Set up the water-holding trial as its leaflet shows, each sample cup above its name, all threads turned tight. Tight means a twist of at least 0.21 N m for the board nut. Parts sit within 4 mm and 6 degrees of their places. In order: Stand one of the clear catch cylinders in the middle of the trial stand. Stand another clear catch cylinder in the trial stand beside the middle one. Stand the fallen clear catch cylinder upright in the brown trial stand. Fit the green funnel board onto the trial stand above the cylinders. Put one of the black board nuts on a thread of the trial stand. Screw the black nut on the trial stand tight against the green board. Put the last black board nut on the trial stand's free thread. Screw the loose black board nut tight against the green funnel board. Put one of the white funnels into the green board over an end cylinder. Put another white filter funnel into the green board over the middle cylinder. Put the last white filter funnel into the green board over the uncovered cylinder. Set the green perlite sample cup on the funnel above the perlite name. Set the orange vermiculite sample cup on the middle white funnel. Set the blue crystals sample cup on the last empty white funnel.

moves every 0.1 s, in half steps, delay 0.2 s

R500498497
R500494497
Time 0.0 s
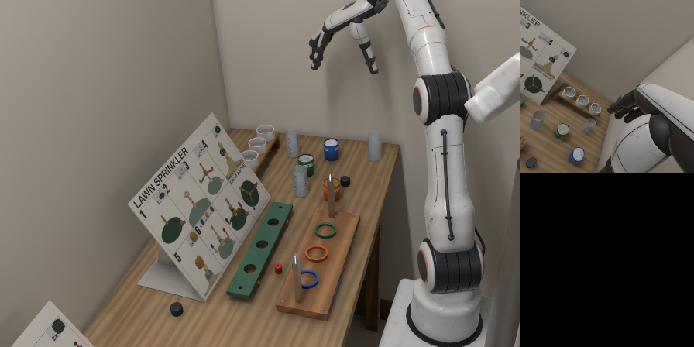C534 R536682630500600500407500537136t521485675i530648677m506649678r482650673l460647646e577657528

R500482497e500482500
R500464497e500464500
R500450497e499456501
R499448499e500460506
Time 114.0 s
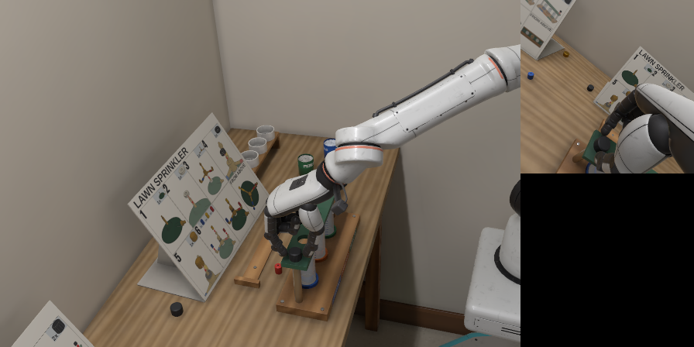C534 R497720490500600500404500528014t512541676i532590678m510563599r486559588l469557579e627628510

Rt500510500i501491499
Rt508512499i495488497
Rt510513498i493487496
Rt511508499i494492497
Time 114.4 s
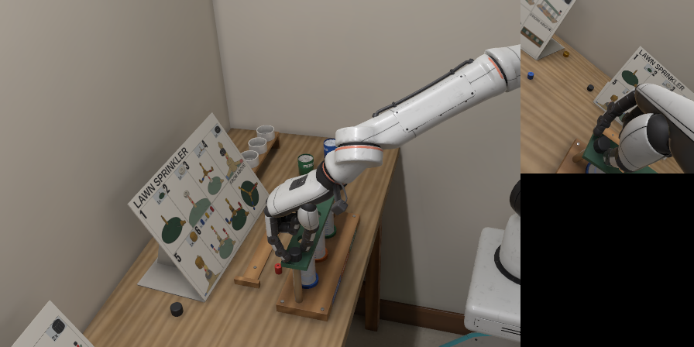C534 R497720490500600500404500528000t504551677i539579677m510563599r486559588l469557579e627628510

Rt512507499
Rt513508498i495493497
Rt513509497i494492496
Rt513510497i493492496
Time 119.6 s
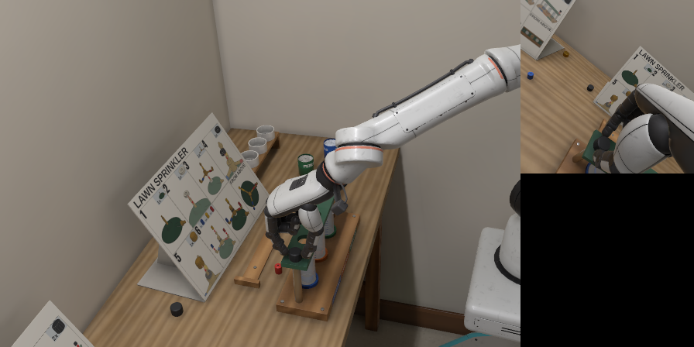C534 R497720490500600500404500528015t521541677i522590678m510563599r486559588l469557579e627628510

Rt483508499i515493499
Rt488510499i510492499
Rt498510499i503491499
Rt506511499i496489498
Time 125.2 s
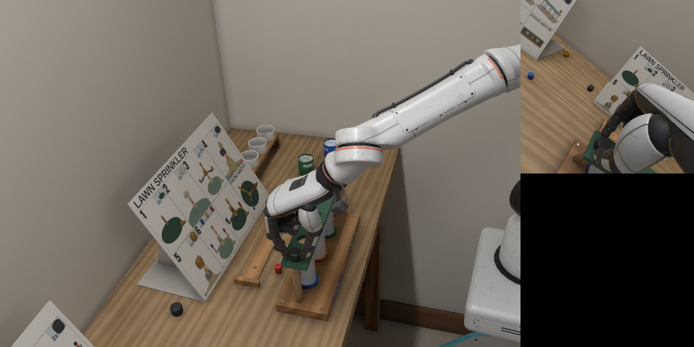C534 R497720490500600500404500528010t521544677i523587679m510563599r486559588l469557579e627628510

Rt494497500i505502500
Rt487502500i512498500
Rt483507500i516493501
Rt486509500i513492500
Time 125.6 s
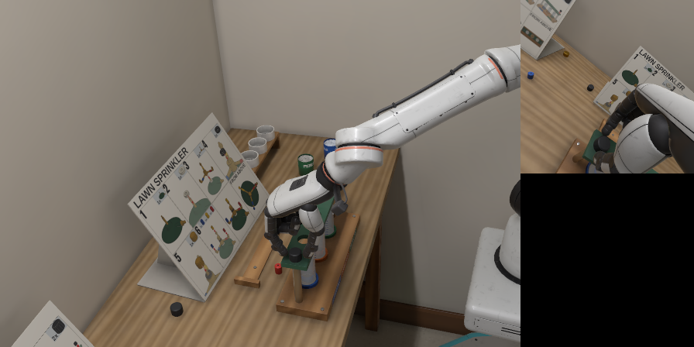C534 R497720490500600500404500528016t517540676i526591678m510563599r486559588l469557579e627628510

Rt496510499i504491499
Rt505512499i496489498
Rt510513499i493487497
Rt512508500i495491498
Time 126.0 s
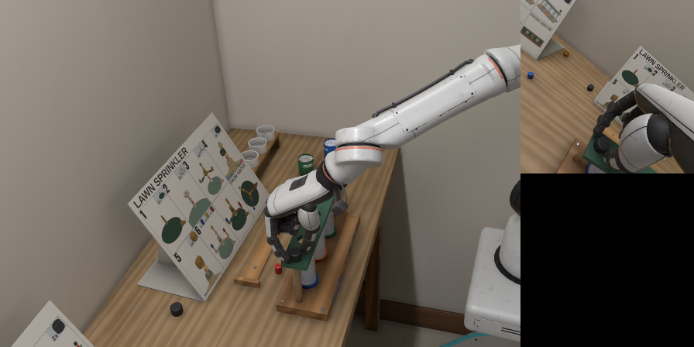C534 R497720490500600500404500528000t503551676i539579677m510563599r486559588l469557579e627628510

Rt512508499i495492497
Rt512508498i495493496
Rt513508498i494493496
Rt514509497i493493496
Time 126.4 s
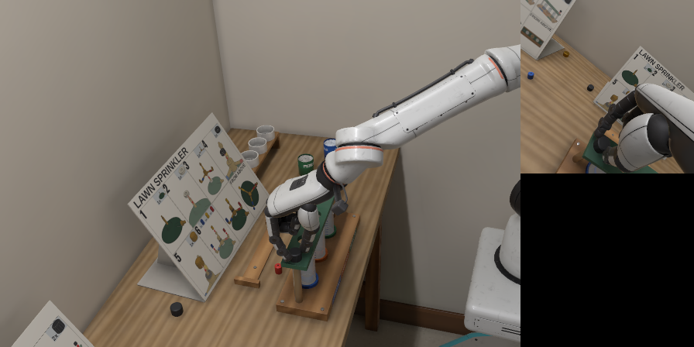C534 R497720490500600500404500528001t506550676i536580678m510563599r486559588l469557579e627628510

Rt515509497i493492496
Rt514511496i493491496
Rt513512496i494490496
Rt512513496
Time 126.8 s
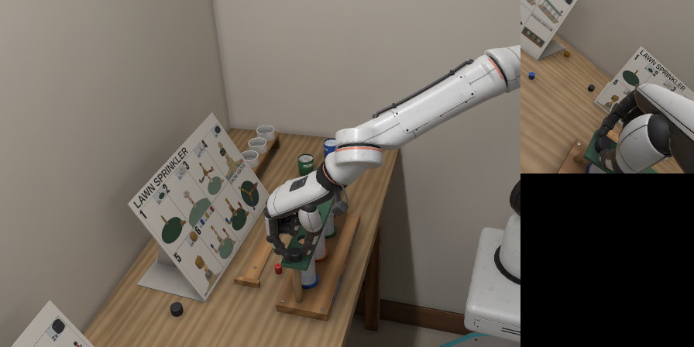C534 R497720490500600500404500528007t514545676i528585678m510563599r486559588l469557579e627628510

Rt503499500i496502500
Rt501496500i498504500
Rt500495500i499505500
Rt496497500i503503500
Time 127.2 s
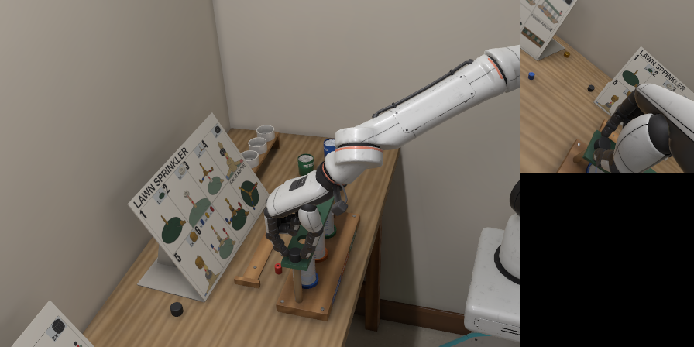C534 R497720490500600500404500528011t521543676i522588678m510563599r486559588l469557579e627628510

Rt490500500i510500500
Rt484506500i515495500
Rt484509500i514491500
Rt492509500i507491500
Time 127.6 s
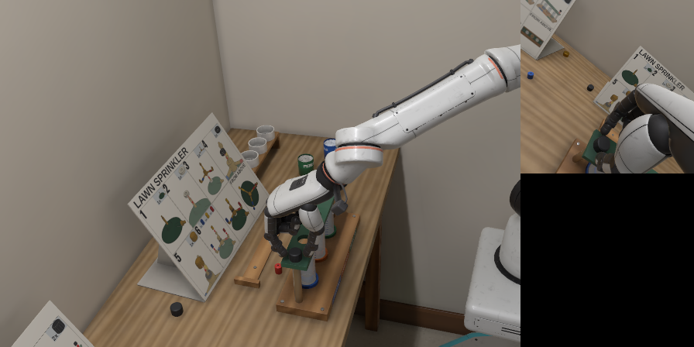C534 R497720490500600500404500528015t513540676i530591678m510563599r486559588l469557579e627628511

Rt502510499i499490498
Rt509512499i494488497
Rt511512498i494488496
Rt511508499i495492497
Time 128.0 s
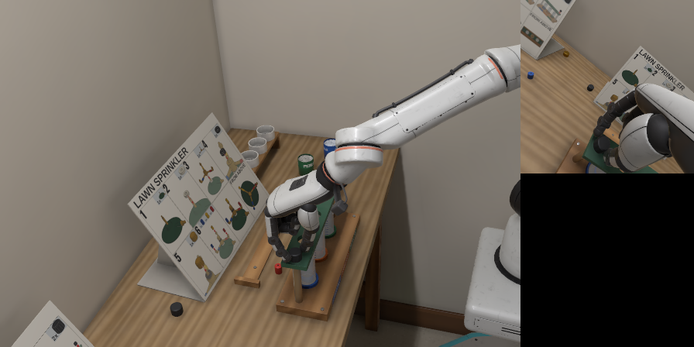C534 R497720490500600500404500528000t503551676i539579677m510563599r486559588l469557579e627628510

Rt512508499
Rt513508499i494493497
Rt514508498i493493497
Rt516508497i493492496
Rt516509497i493491496
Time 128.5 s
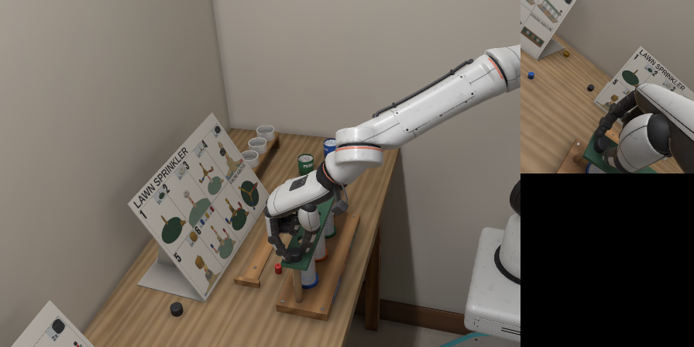C534 R497720490500600500404500528001t506550676i534581678m510563599r486559588l469557579e627628510

Rt517511497i494490496
Rt513513496i495489496
hold
Rt502509497i498492497
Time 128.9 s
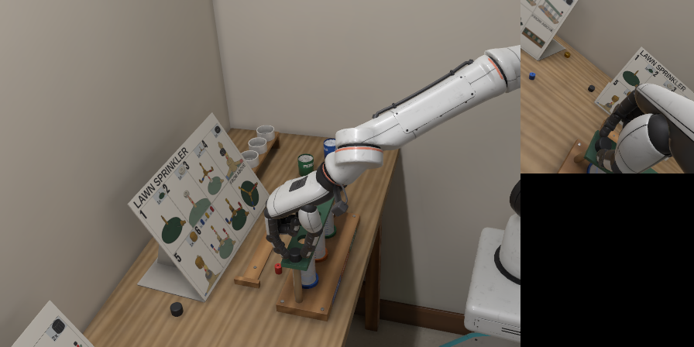C534 R497720489500600500404500528008t519545676i526585678m510563599r486559588l469557579e627628510

Rt500501499i499500499
Rt499495500i499505500
hold
hold
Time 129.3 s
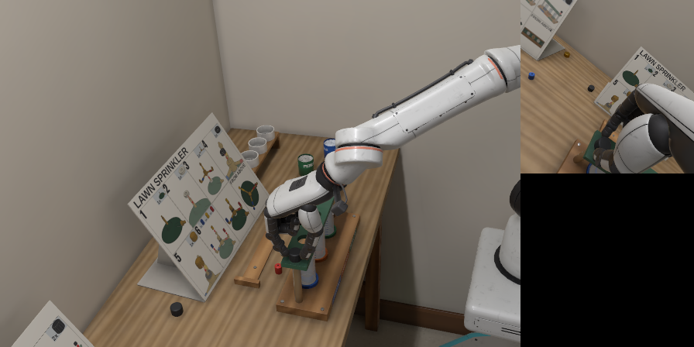C534 R497720490500600500404500528012t522543676i522589678m510563599r486559588l469557579e627628510

hold
Ri500501500
Ri500501500
Rm500500503r500499502l500500501
Ri499501500m499498506r500497505l500500502
Rr500498505l500500502
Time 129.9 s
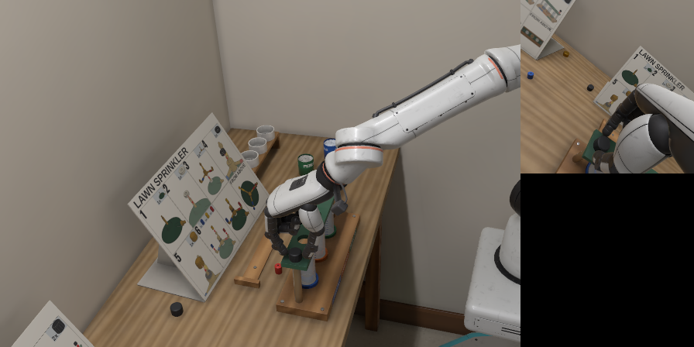C534 R497720490500600500404500528016t521540676i522592678m510563599r486559588l469557579e627628511

R503500503m499500503r500500503l500500502
R503502503r500501502l500500502
R503502503l501500502
R503502503
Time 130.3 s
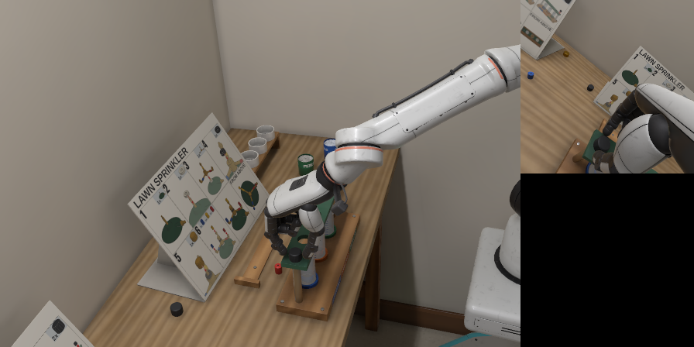C534 R497721490500600500404500528016t521539676i522593678m509561605r486557593l469557581e627628510

R503504503l501499501
R501504501
R501504501l500499501
R501504501
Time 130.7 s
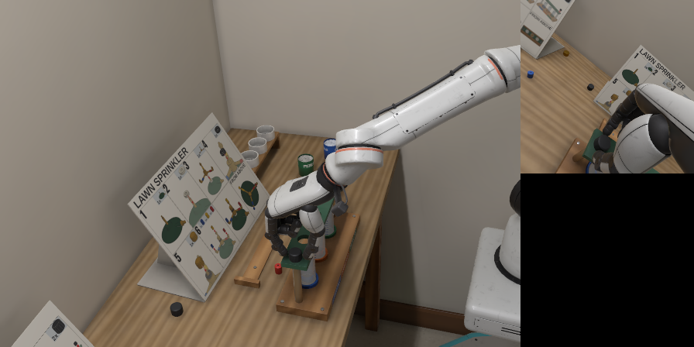C534 R497722491500600500404500528017t521539676i522593678m509562605r486557594l470556584e626628510

hold
R501504501i501500500
R501498501
hold
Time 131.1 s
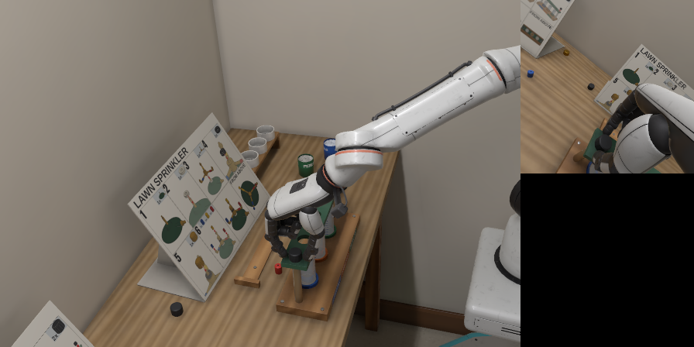C534 R497722491500600500404500528017t521539676i522593678m509562605r486557594l469556584e626628510

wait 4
R504496501
R504494501
R501494501
hold
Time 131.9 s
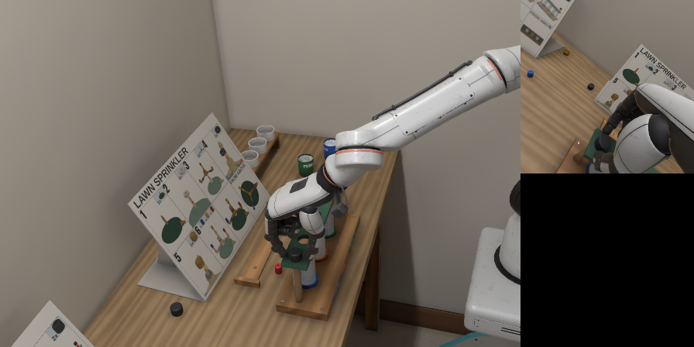C534 R497722491500600500404500528017t521539676i523593678m508562605r486557594l469556584e626628510

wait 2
Rt500504501i499495500
hold
Rt500505500i500494500
Rt500506500i501494500
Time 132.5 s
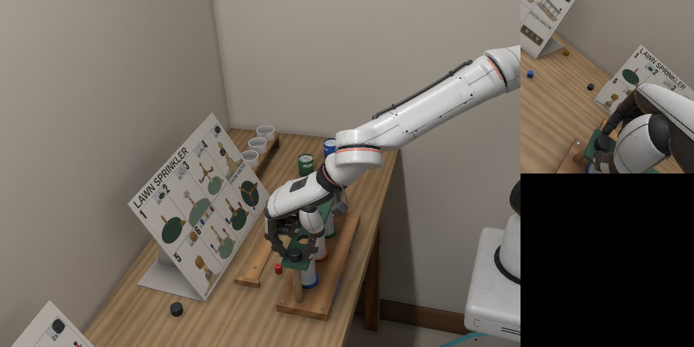C534 R497722491500600500404500528014t521541677i522591678m508562605r486557594l469556584e626628510

Rt501506498i501494498r500500499
Rt502516495i502485495m500500497r500500496l501500497
Rt502525491i503476491m500500495l501501496
Rt503528491i504474490r500500496
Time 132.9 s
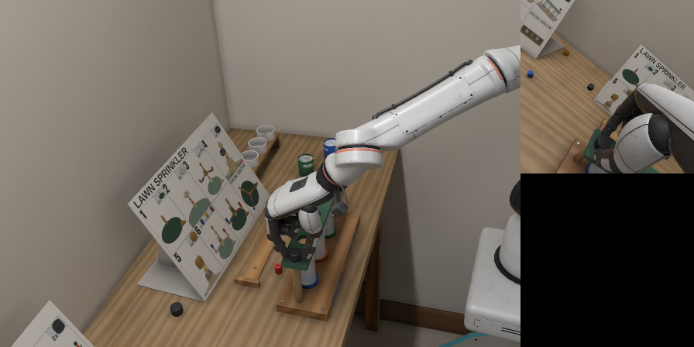C534 R497722491500600500404500528010t521544677i523588679m508562605r486557594l469556584e626628510

R501496501500504500500i504474490m500500496r500500496l501501496
R503496503500510500500m500500496r500500496
R501496501500516500500m500500496r500501496l501501497
R503496503500518500500m500500496r500501496l500501497
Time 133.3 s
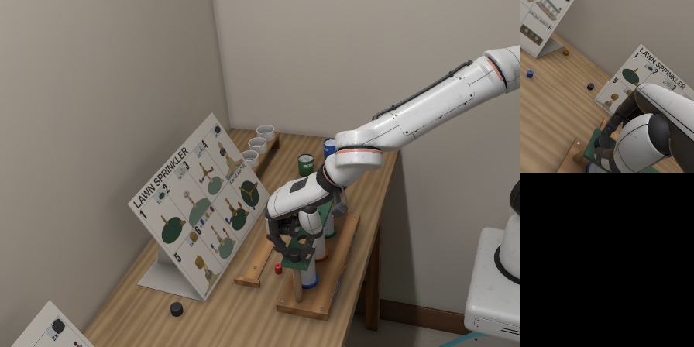C534 R497722491500600500405500531008t521546676i522587678m509563599r486557588l470557579e626628510

R503496503500518500500m500500496r499501496l500501497
R503496503500518500500m500500496r499501496l500501497
R503496503500518500500t506527491m500500496l500501497
R503496503500518500500m500501496r500502498
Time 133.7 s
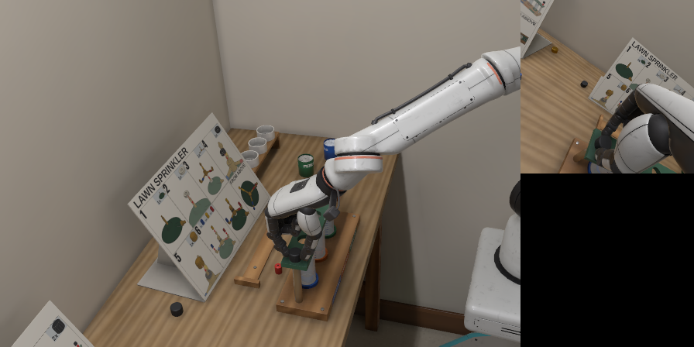C534 R497722490500600500409500541008t519546676i522586678m509563595r486558583l470558575e625628510

R504496504500516500500
R504496504500512500500
Rt509527491m500500499r499502499
R504496504501506499500
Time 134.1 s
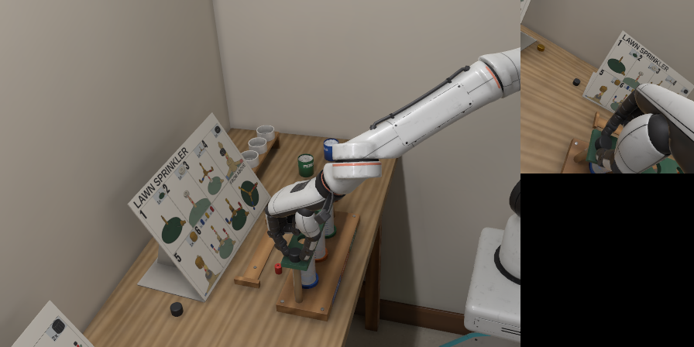C534 R497722490499600500414500552008t518546676i523586678m509564590r486560580l469559572e623629509

R504496504501506499500
R504496504500506500500
R504496504500506500500
R504496504500506500500
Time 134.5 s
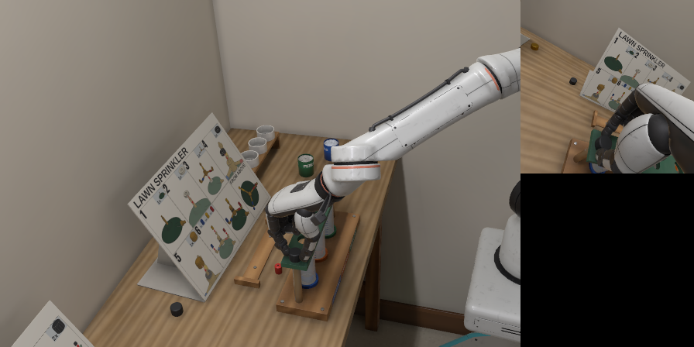C534 R497722490499600500417500555008t518546676i523586678m509564589r485561580l469559572e622629508

R504496504501506499500t510528491
R504496504501506499500
R504496504500506500500
R504496504500506500500
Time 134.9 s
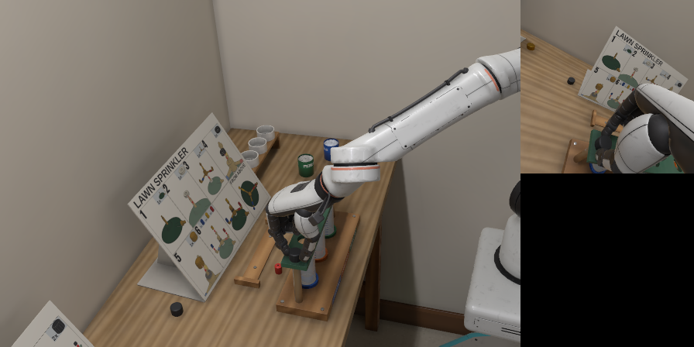C534 R497722490499600500418500558008t518546676i523586678m509564589r485561580l469559572e621629508

R504496504500506500500
R501498501500498500500
Rt511528491
R503498503500500500500
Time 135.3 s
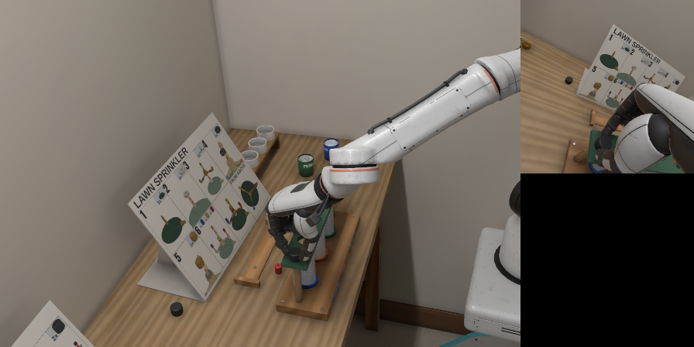C534 R497722490499600500420499560008t518545676i523586678m509564589r485561580l469559572e621629508

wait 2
R503496503t507519495i502484495
Rt502504499i501496499
Rt500499500i500501500
Rt500499500i499501500
Rt500499500i499501500
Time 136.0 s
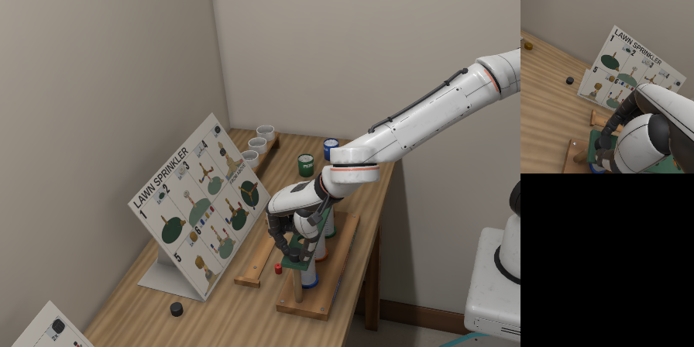C534 R497722491499600500419499559010t518544677i523587678m509564589r485561580l469559572e621629508

Rt500498500i499502500
R503498500t501493500i500507500m500500503r500499502l500499502
Rt502491500i499511500m500496506r500500505l501496504
R501496501t502494500i499507500m500500507r500499506l501497507
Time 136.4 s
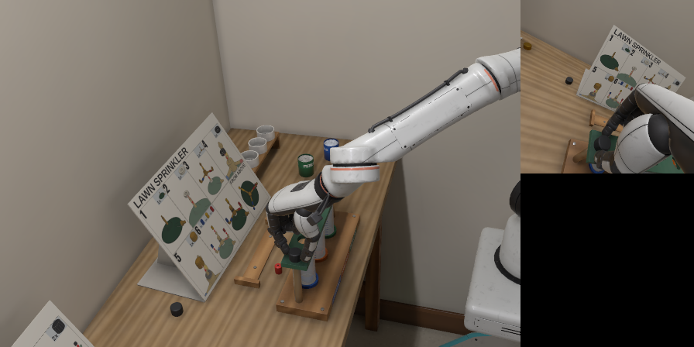C534 R497722491499600500420499559016t519540677i522592678m509564590r485561580l469559573e621629508

R501492501m500500505r500499504l501499504
R501476501t501500500m500500507r501496506l501500503
R499464499500498500500m500499507r500497505l501500502
R480468485503490500500m500500507r500498505l500500502
